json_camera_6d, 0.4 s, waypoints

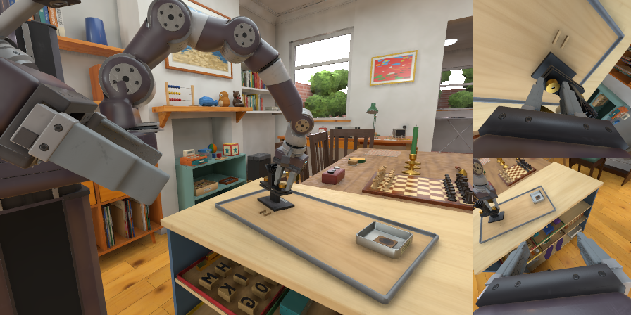R -90 11 227, 75 53 40, 36 19 -91, 94. L 158 87 757, -13 85 50, -78 -40 48, 34. Base. Camera 326, -3 -98 -18
{"right": {"position": [-0.090, 0.011, 0.227], "rotation": [0.559, -0.828, 0.050, 0.361, 0.189, -0.913], "gripper": 0.094}, "left": {"position": [0.158, 0.087, 0.757], "rotation": [-0.609, 0.333, -0.720, -0.783, -0.399, 0.477], "gripper": 0.034}, "base": [0.000, 0.000, 0.000]}

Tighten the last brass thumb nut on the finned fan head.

{"right": {"position": [-0.090, 0.011, 0.227], "rotation": [0.558, -0.829, 0.049, 0.361, 0.189, -0.913], "gripper": 0.094}, "left": {"position": [0.158, 0.087, 0.756], "rotation": [0.186, 0.521, -0.833, -0.975, -0.011, -0.224], "gripper": 0.034}, "base": [0.000, 0.000, 0.000]}
